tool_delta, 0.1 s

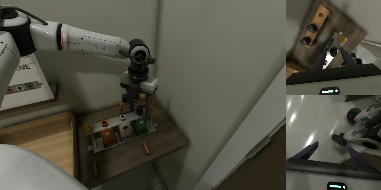R 160 886 -428, -29 94 20, 11 -18 98, 128. L -15 423 401, 0 100 0, 91 0 -42, 61. Base. Head 32 40. Camera 1370, 0 64 77, 100 0 0

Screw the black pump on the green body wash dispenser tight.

L500500500500500500460
